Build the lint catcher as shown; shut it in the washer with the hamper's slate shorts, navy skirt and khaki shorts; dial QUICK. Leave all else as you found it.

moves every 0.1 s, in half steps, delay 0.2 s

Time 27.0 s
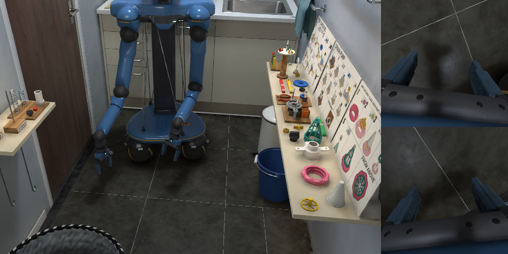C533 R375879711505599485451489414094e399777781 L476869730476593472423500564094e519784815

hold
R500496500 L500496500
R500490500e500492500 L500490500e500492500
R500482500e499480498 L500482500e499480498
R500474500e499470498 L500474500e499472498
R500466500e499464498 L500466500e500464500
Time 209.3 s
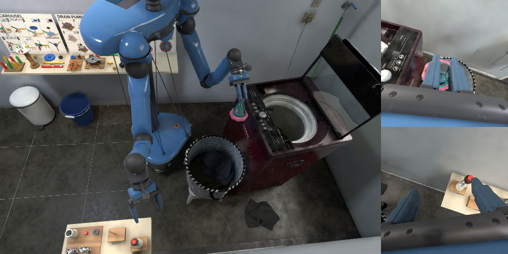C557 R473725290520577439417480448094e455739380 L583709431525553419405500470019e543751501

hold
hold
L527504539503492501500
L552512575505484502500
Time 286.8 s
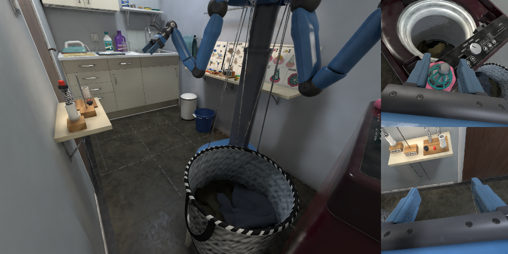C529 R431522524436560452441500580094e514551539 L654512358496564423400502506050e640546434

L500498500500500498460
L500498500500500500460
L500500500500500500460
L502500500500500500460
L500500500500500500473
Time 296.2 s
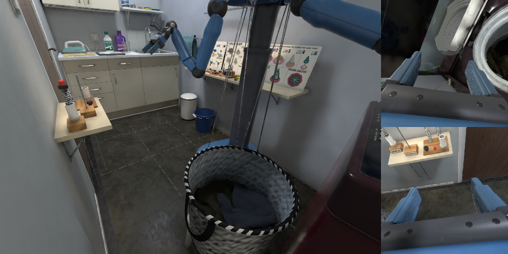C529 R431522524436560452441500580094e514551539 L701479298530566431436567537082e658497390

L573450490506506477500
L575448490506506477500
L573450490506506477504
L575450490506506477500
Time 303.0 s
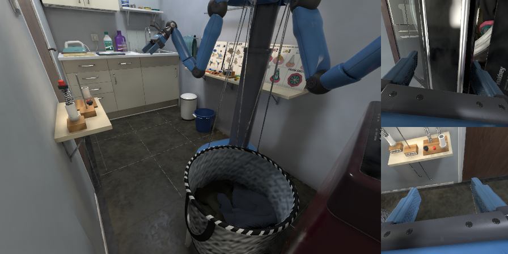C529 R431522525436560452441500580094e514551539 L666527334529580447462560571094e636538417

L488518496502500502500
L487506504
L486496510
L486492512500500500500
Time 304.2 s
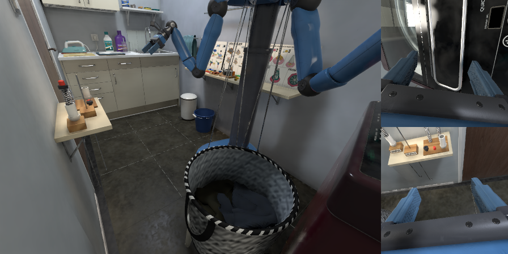C529 R431522524436560452441500580094e514551539 L657532340526582449462557573094e631542423

L480470499
L494490499498502500500
L500500500
hold
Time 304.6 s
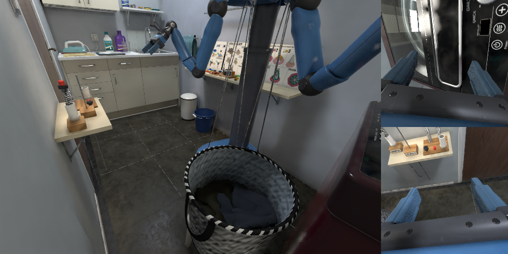C529 R431522524436560452441500580094e514551539 L652525340525581446466559573094e630541420

L496502499503506496492
L475506490511534480500
L453512480520564463484
L443514476524576455500
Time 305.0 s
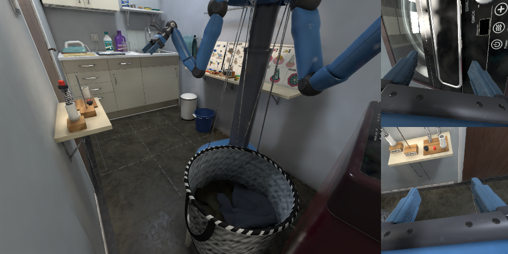C529 R431522524436560452441500580094e514551539 L651526340525581446473559576091e630541420

L441516476524578455491
L441514476524578455500
L443514476522578453492
L443514476522580453500
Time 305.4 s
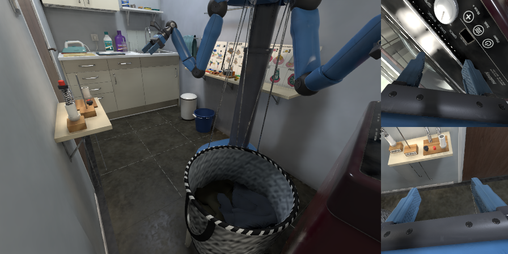C529 R431522524436560452441500580094e514551539 L640529335522582447530546584069e625540419

L445516479524576455496
L456518483518562464500
L470520487512544476500
L485524495506522487500
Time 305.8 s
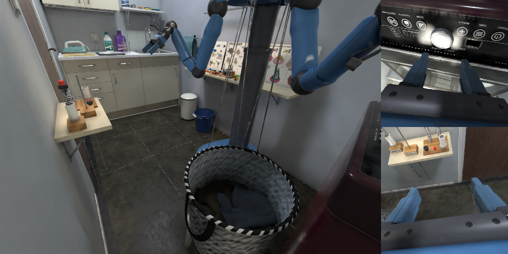C529 R431522524436560452441500580094e514551539 L626533330520584450587508549057e619539417

L496526499
L500528500
L500526502
L500514500
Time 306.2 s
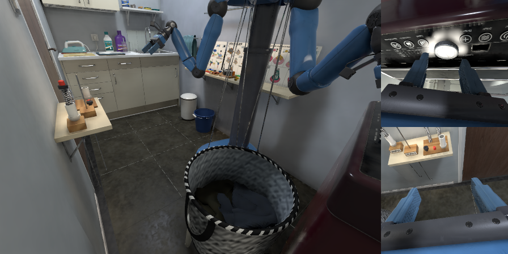C529 R431522524436560452441500580094e514551539 L623538328520584450593499536057e618540418

L500504500
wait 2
L502500500
L502502500500500500493
hold
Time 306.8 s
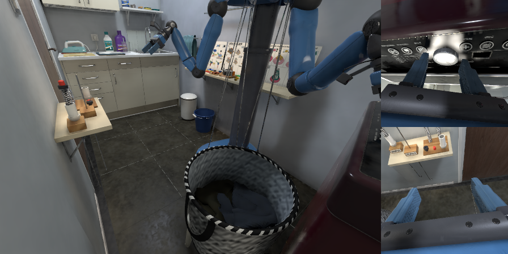C529 R431522524436560452441500580094e514551539 L623541328520584450593499536057e618541420

hold
L500500500500500500493
L500500500500500500493
L500500500500500500493
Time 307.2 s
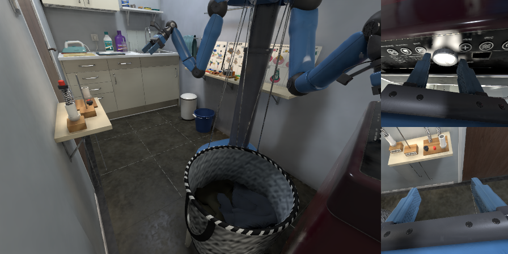C529 R431522524436560452441500580094e514551539 L623541328520584450593499536046e618541420

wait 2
L500500500500498500493
L500500500500486500504
L502500500500472500500
L502500500500466502500
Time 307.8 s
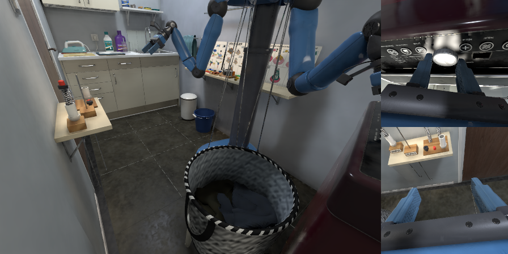C529 R431522524436560452441500580094e514551539 L623541328520584450593499536044e618541420

L502500502500464500500
L502500502500464500500
L502500502500464500500
L502500502500466500500
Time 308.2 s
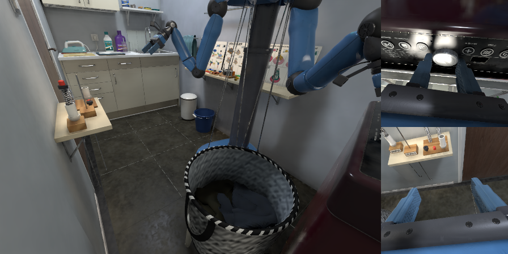C529 R431522524436560452441500580094e514551539 L623541329531584456582500558044e615539418

L502500502502468500500
L502500502502472500500
L502500502502474500500
L502500502502476500500
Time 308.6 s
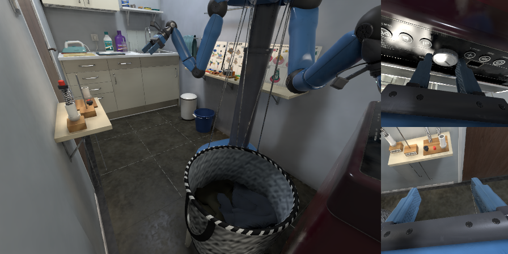C529 R431522524436560452441500580094e514551539 L624541329541584465563501577044e612537414

L502500502502480500514
L502500502502488500511
hold
hold
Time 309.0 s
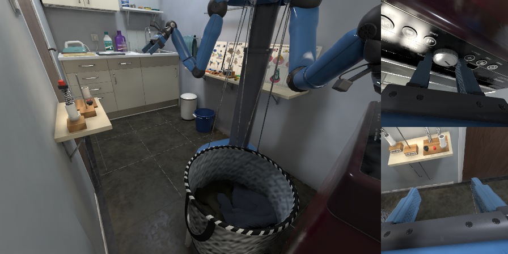C529 R431522524436560452441500580094e514551539 L624542329546584473548501587044e611534411

L500498500500498500500
hold
hold
hold
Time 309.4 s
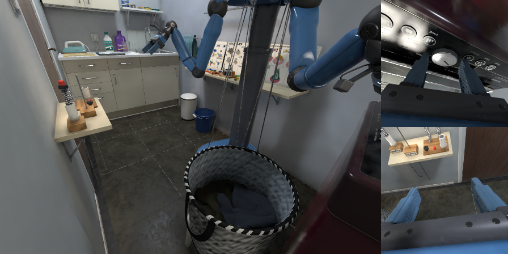C529 R431522524436560452441500580094e514551539 L624542329547585474547501588055e611534411

hold
hold
L502482500499506496500
L502464498497512491503
L508458503495516491500
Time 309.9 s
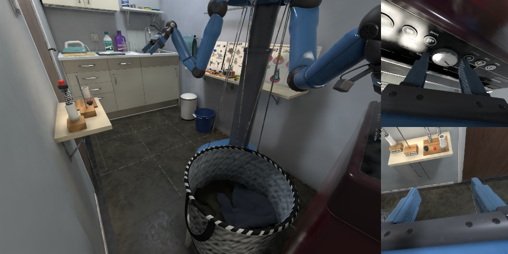C529 R431522524436560452441500580094e514551539 L624541329547584474547501588055e611534411

L517460509495518493509
L531460519491524492500
L542462529489530490506
L547462534489532490500
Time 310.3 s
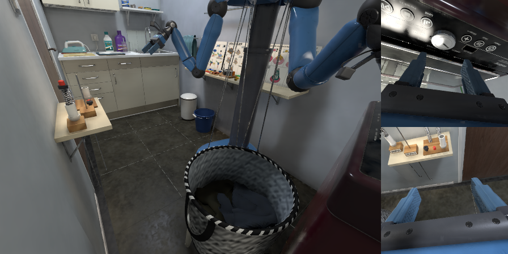C529 R431522524436560452441500580094e514551539 L626533330548581466556501583064e611534412

L549462534489532490506
L549462534489532492500
L547462536489532492507
L547460536489532490500
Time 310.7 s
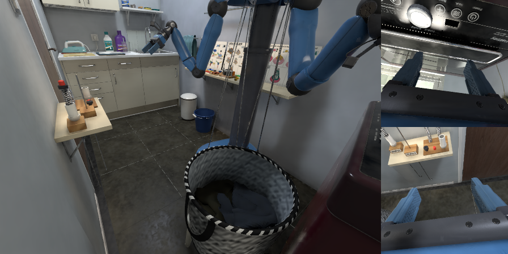C529 R431522524436560452441500580094e514551539 L637524338542573446577502564076e617541420

L547462536489532490506
L547462534489532492500
L543464531489530492500
L527478521495518495500
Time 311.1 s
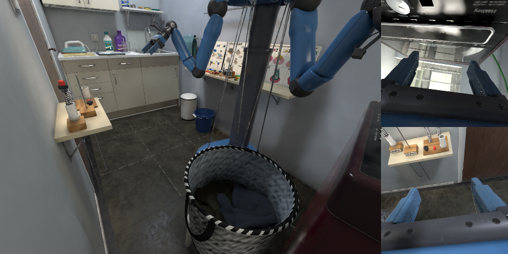C529 R431522524436560452441500580094e514551539 L647515346531565431591501542089e625545427

hold
L500498500500500500500
hold
L500500500
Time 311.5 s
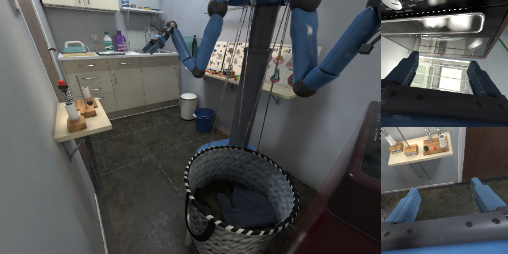C529 R431522524436560452441500580094e514551539 L652511350524562426595500531089e631546429

hold
hold
hold
hold
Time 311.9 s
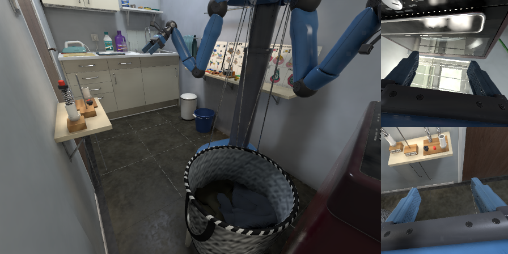C529 R431522524436560452441500580094e514551539 L652511350524562425595500531089e631546429

hold
hold
hold
hold
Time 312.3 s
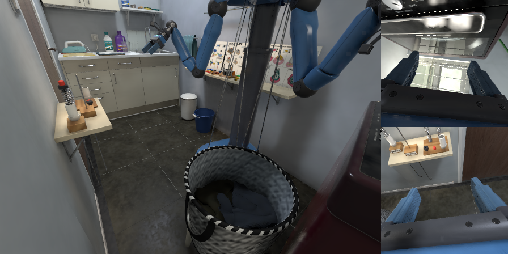C529 R431522524436560452441500580094e514551539 L652511349525562426595500531089e631546429

hold
hold
hold
hold
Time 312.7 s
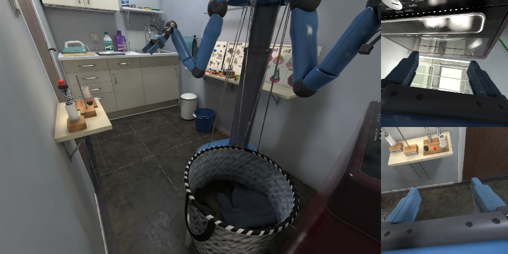C529 R431522524436560452441500580094e514551539 L652511350525562426595500531089e631546429

done
